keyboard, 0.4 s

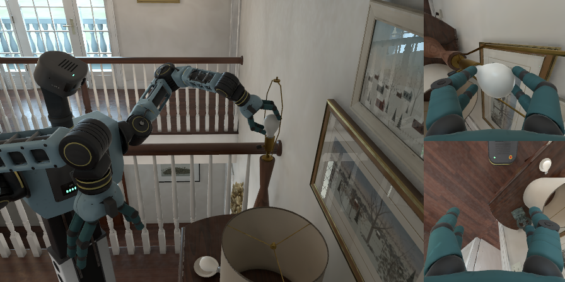R -205 498 457, 0 100 0, 68 0 73, 112, tips 19 -66 131, 19 66 131, -19 66 131, -19 -66 131. L 218 541 1055, 74 67 7, 67 -74 6, 57, tips 19 37 130, 19 -36 131, -19 -38 131, -19 38 131. Camera 1973, 1 51 86, 100 -1 0

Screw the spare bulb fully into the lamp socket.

R> d2 w1 L> d4 s1 q36 z4 thumb -1 -1 0 ring 0 -3 0
